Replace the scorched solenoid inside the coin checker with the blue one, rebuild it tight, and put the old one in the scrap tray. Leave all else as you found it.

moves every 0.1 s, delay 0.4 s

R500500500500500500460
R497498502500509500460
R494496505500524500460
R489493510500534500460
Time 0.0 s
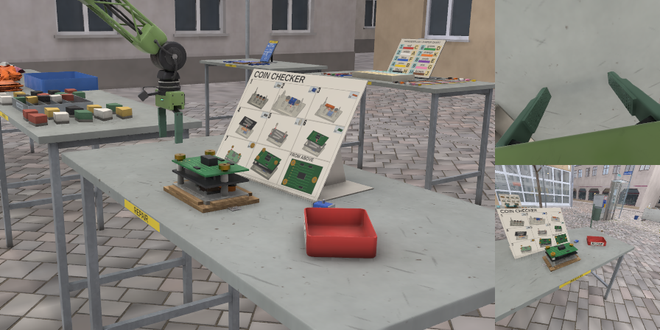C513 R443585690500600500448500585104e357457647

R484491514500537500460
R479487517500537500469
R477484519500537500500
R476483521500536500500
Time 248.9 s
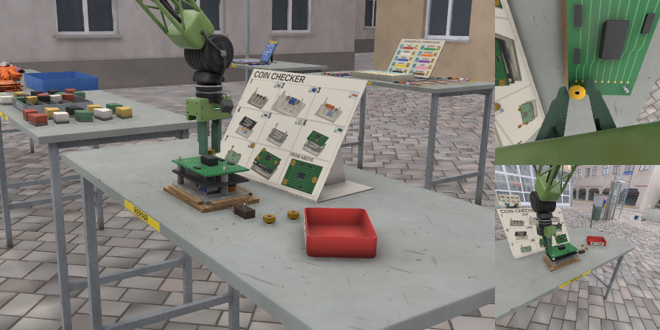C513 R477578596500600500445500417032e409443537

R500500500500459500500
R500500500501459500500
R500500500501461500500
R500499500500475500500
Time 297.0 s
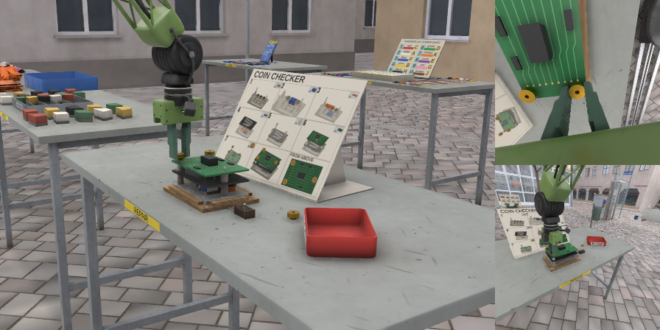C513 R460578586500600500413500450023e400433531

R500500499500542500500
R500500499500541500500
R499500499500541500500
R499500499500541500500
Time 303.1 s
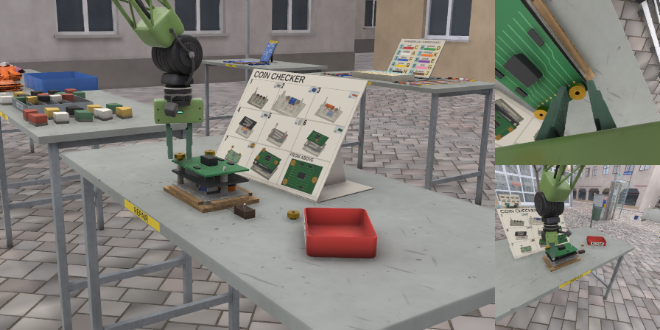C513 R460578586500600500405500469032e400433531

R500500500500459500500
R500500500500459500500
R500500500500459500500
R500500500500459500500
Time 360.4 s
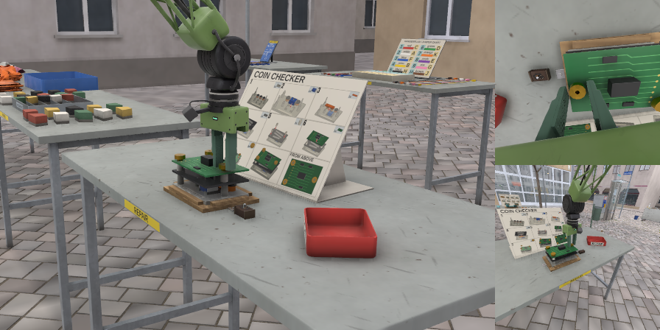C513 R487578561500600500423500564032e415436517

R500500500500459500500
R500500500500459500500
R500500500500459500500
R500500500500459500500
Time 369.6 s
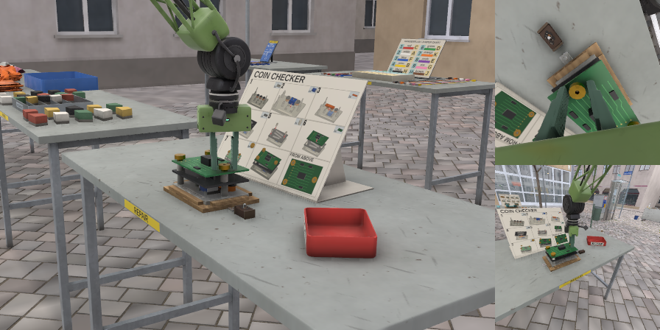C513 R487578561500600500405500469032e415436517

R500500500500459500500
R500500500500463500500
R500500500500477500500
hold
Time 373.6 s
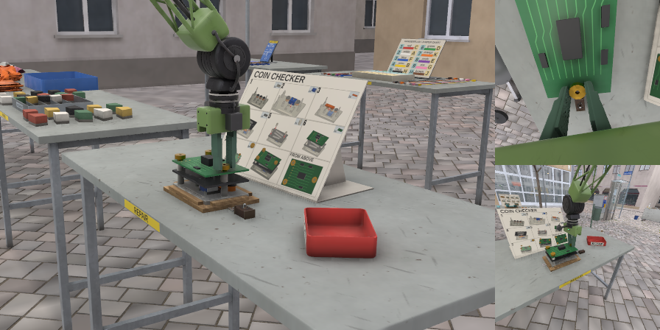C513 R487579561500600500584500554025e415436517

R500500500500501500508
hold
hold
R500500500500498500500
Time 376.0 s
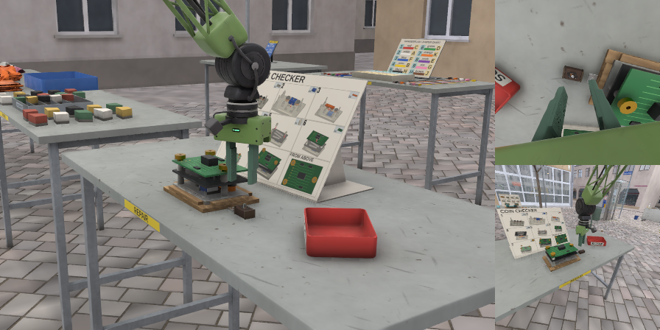C513 R497582542500600500408500538038e423438507

R501508500500461500500
R500506500500462500500
R499503500500475500500
hold
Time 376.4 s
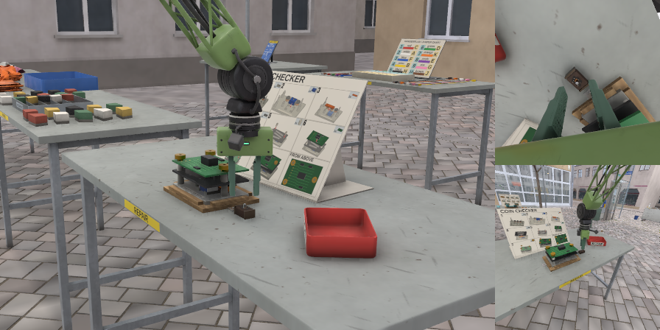C513 R498588541500600500402500482038e426441507

hold
R500500500500500500500
hold
R500501500
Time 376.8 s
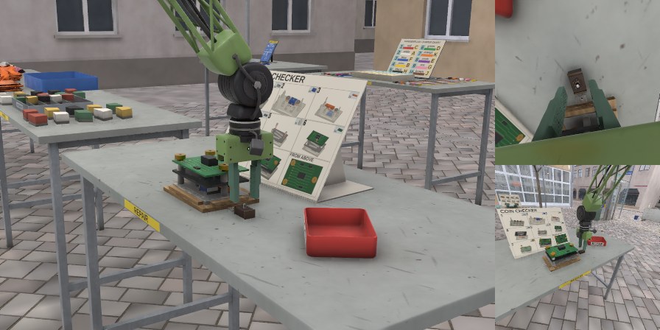C513 R498590541500600500415500448038e427442508

R500507500
R499514500
R499515500
R500512500
R500508500
R500506500
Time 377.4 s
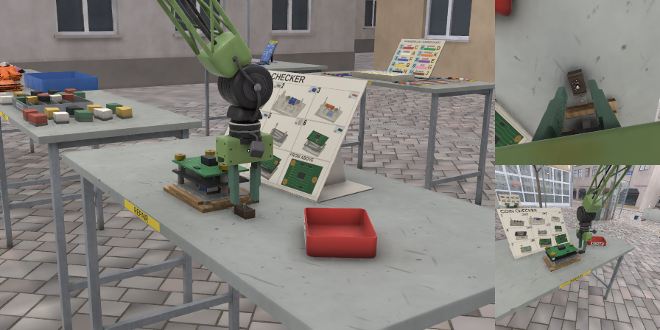C513 R498593541500600500415500448038e428444508

hold
hold
hold
R500500500500500500476
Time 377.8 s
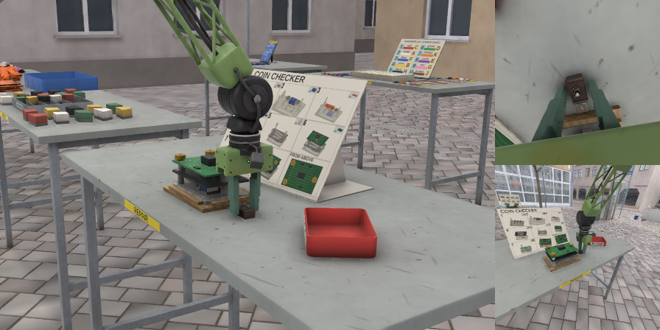C513 R498597541500600500415500448038e430446509

hold
hold
hold
hold
hold
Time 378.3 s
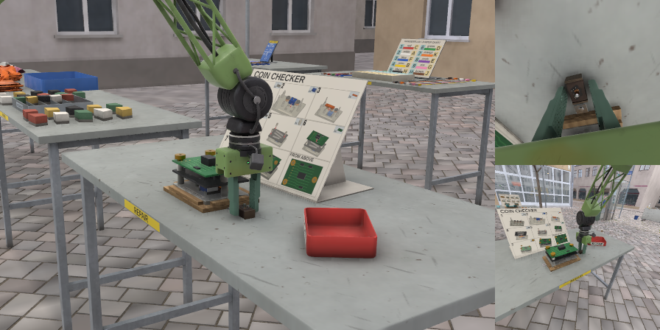C513 R498597541500600500415500448029e430446509

R500498500
R500494500
R504488497
R512481490
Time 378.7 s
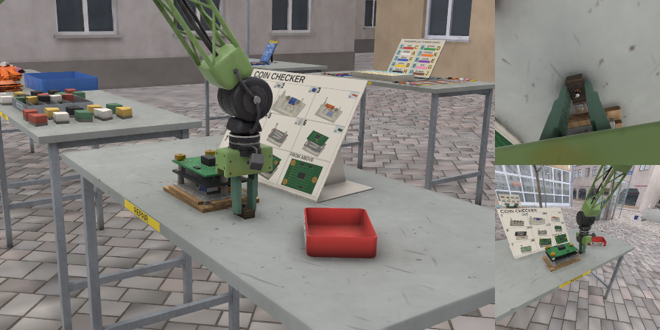C513 R498597541500600500415500448025e430446509

R522477482
R530478475
R535483471
R537486470
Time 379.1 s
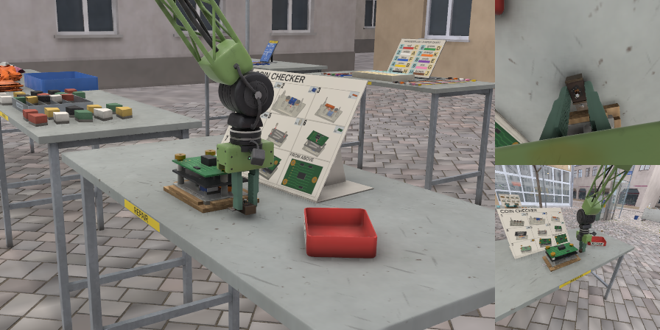C513 R500592540500600500415500448025e429444507

R537488470
R537490469
R538493469
R538495469
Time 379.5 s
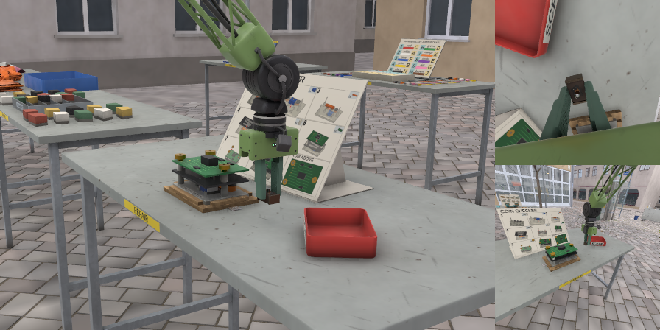C513 R514584528499600500415499448025e433444498

R536499470
R532502474
R525506480
R516509487
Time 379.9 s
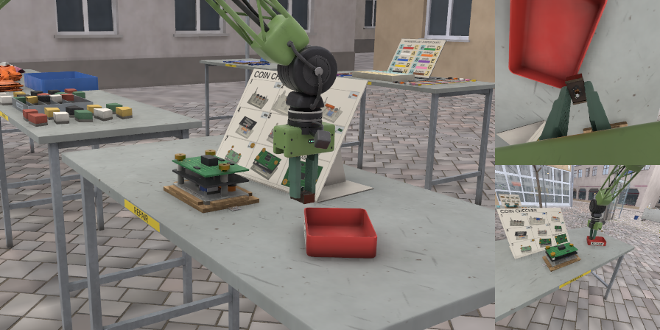C513 R530581514499600500415499448025e441449489

R508508493
R503505498
hold
hold
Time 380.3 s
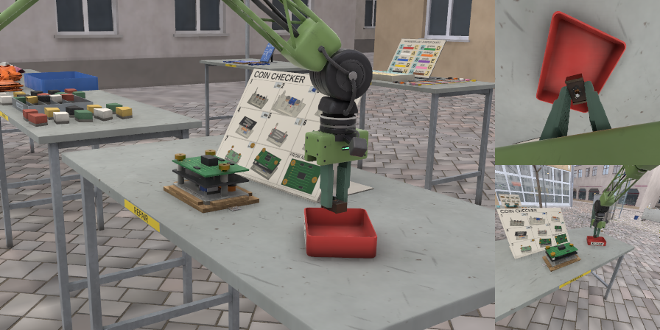C513 R540583505499600500415499448025e447455484

hold
R500513500
R500524500
R500527500
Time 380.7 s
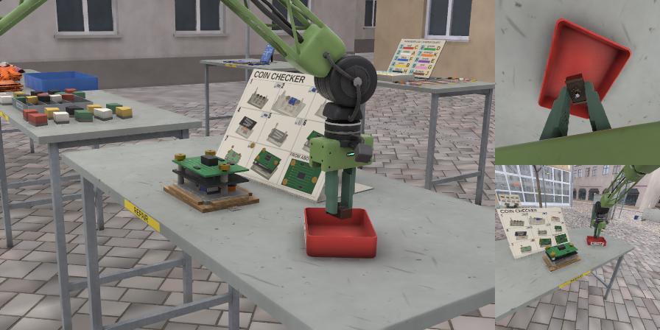C513 R541584505500600500415500448025e448456484

R499518500
R499512500
R500509500
hold
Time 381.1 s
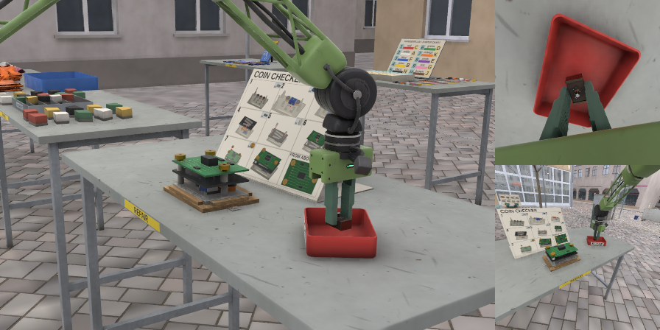C513 R541592505500600500415499448025e451460485

hold
R500500500500500500513
hold
hold
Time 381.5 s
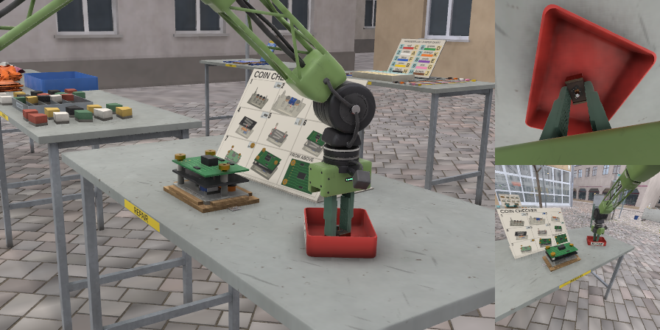C513 R541596505500600500415500448025e452461485

hold
R500499500
R500494500
R500487500
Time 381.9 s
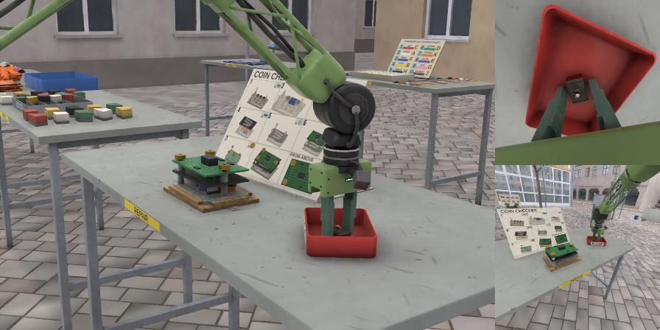C513 R541596505500600500415500448038e452461485

R500478500
R500471500
R500463500
R500458501500500500540
R500455500500500500540
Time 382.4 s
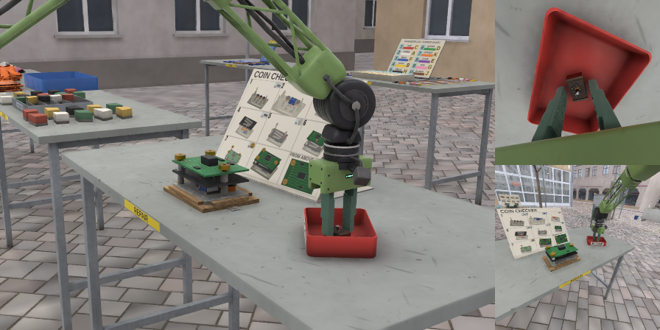C513 R541592505500600500415500448038e450459485

R500457500500500500540
R500462500500500500540
R500469500500500500540
R500479500500500500528
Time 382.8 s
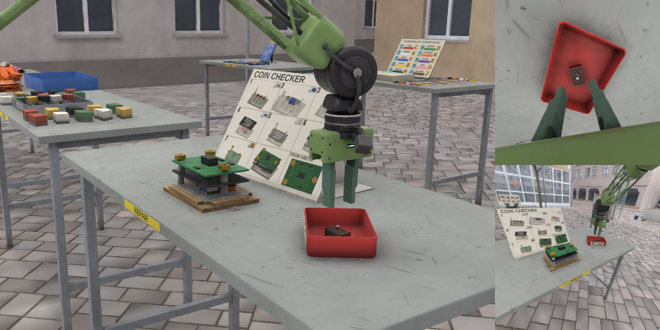C513 R541576505500600500415500448043e444451483

R500487500
R501494501
hold
hold
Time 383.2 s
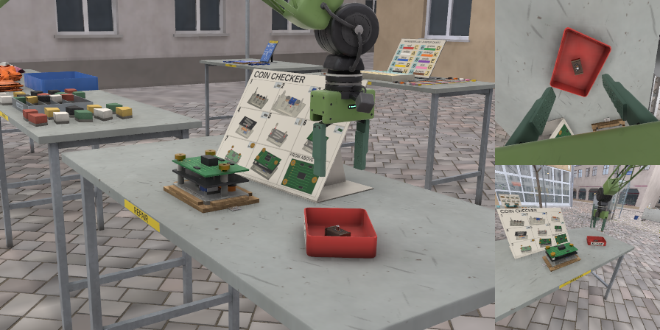C513 R541561505500600500415500448098e439446482

hold
hold
hold
hold
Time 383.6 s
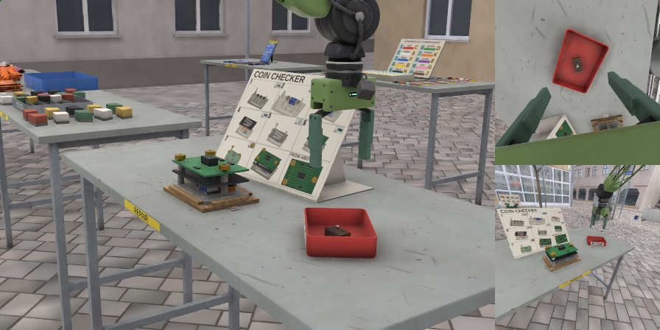C513 R541558505500600500415500448104e439445482

hold
hold
hold
hold
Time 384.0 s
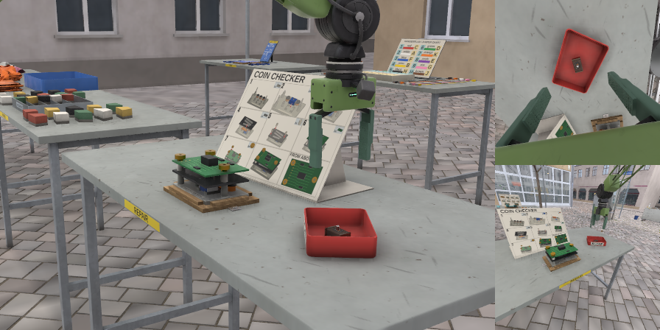C513 R541558505500600500415500448104e439445482

hold
hold
hold
hold
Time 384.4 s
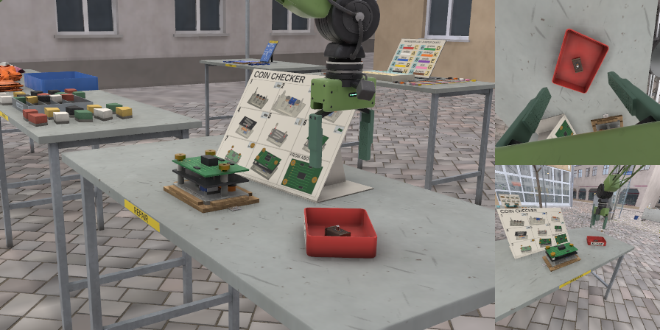C513 R541558505500600500415500448104e439445482

done
